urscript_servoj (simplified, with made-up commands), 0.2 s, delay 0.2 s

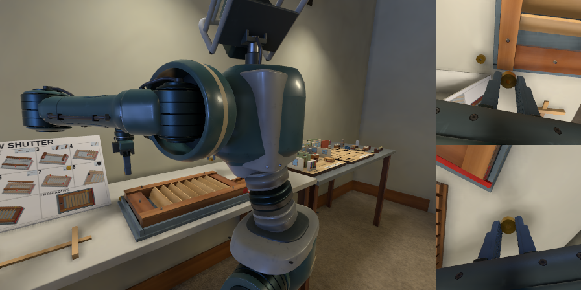R joints 73 65 -79 98 -98 87 -81, 456 -359 112, 0 -1 -100, 91 40 0, 22. L joints 91 26 -95 87 -90 85 127, 502 94 145, 0 0 -100, -91 41 0, 23. Torso joints 421. Base. Camera -225 480 388, 59 -78 -19, -80 -60 0
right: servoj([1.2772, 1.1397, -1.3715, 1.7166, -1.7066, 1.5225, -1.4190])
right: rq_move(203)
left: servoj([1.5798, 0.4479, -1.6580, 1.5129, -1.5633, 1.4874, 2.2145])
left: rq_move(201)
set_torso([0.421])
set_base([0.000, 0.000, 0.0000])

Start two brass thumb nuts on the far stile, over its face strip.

right: servoj([1.3164, 1.1205, -1.3873, 1.8437, -1.6889, 1.5561, -1.8425])
right: rq_move(252)
left: servoj([1.5650, 0.3337, -1.6563, 1.4683, -1.5656, 1.4801, 2.5992])
left: rq_move(253)
set_torso([0.424])
set_base([0.000, 0.000, -0.0001])
